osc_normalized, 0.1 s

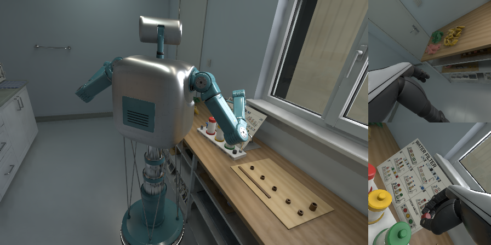R 380 -418 240, 3 -2 -100, 95 -32 3, 8, tips 16 34 123, 24 56 125, 6 59 125. L 329 482 281, 0 0 -100, -100 0 0, 96, tips 15 12 123, 21 -106 124, 4 -106 125. Base. Camera -847 -486 741, 85 31 -43, 38 -92 8

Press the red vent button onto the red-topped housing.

[0.067, 0.127, -0.016, -0.005, -0.007, 0.021, 1.00, 0.000, 0.000, 0.000, 0.000, 0.000, 0.000, 0.000, 0.000, 0.000, 0.000, 0.000, 0.000, 0.000, 0.000, 0.000, -1.00, 0.000, 0.000, 0.000, 0.000, 0.000, 0.000, 0.000, 0.000, 0.000, 0.000, 0.000, 0.000]
